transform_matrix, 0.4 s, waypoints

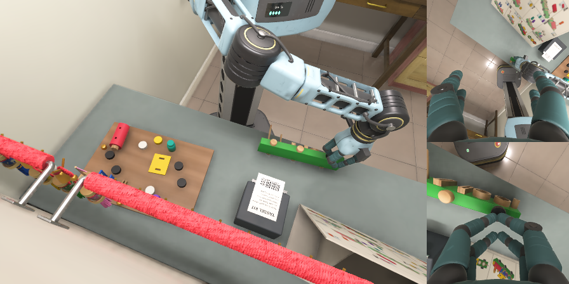R 489 62 867, 1 0 -100, 16 99 0, 0, tips 19 -8 129, 19 6 129, -19 7 130, -19 -8 130. L 537 207 1262, 0 0 -100, 0 -100 0, 112, tips 19 66 131, 19 -66 131, -19 -66 131, -19 66 131. Base. Camera 694 -369 1463, -49 14 -86, 23 97 3
right matrix: -0.987 0.161 0.008 0.489 0.161 0.987 0.000 0.062 -0.008 0.001 -1.000 0.867; gripper: 0.000; thumb: 0.019 -0.008 0.129; index: 0.019 0.006 0.129; middle: -0.019 0.007 0.130; ring: -0.019 -0.008 0.130
left matrix: 1.000 0.001 0.000 0.537 0.001 -1.000 0.000 0.207 0.000 0.000 -1.000 1.262; gripper: 0.112; thumb: 0.019 0.066 0.131; index: 0.019 -0.066 0.131; middle: -0.019 -0.066 0.131; ring: -0.019 0.066 0.131
base: 0.000 0.000 0.000

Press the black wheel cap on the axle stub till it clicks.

right matrix: -0.987 0.161 0.007 0.490 0.161 0.987 0.000 0.061 -0.007 0.001 -1.000 0.853; thumb: 0.019 -0.005 0.128; index: 0.019 0.001 0.128; middle: -0.019 0.001 0.127; ring: -0.019 -0.002 0.127
left matrix: 1.000 0.001 -0.001 0.539 0.001 -1.000 0.000 0.207 -0.001 0.000 -1.000 1.261
